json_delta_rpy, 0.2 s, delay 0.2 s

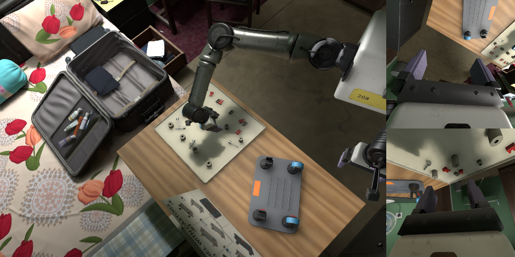R 272 -564 129, -34 41 -85, -77 -64 0, 66. L 368 -18 465, 0 0 -100, 0 -100 0, 94. Base. Camera 753 -222 1299, -31 -33 -89, -48 87 -15

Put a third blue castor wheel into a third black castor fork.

{"right": {"position": {"x": -1.9, "y": -25.7, "z": -28.4}, "rotation": {"roll": -0.6, "pitch": -0.5, "yaw": -4.5}}}
